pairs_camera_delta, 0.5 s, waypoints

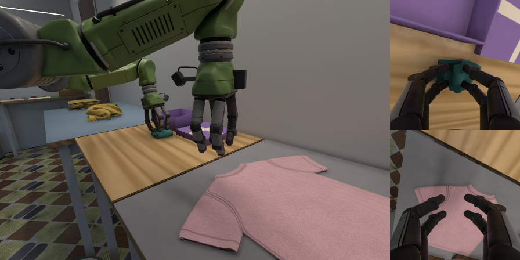R 42 24 370, 4 96 29, 44 -27 85, 36, tips 18 -26 146, 18 26 147, -18 26 146, -18 -26 146. L -147 -6 787, 24 96 11, 74 -10 -67, 24, tips 19 21 147, 18 -19 146, -18 -19 146, -18 19 146. Base. Camera 241, -4 -96 -28

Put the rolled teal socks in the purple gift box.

R: position x=-1 y=+0 z=-3 grip=-1 thumb thumb_x=+0 thumb_y=+0 thumb_z=+0 index index_x=+0 index_y=+0 index_z=+0 middle middle_x=+0 middle_y=+0 middle_z=+0 ring ring_x=+0 ring_y=+0 ring_z=+0 | L: position x=-7 y=-22 z=-5 rotation rx=+7.1 ry=-1.6 rz=+7.8 grip=-11 thumb thumb_x=+0 thumb_y=-7 thumb_z=-3 index index_x=+0 index_y=+9 index_z=-4 middle middle_x=+0 middle_y=+11 middle_z=-4 ring ring_x=+0 ring_y=-9 ring_z=-4 | base forward=+0 left=+0 turn_left=-0.1
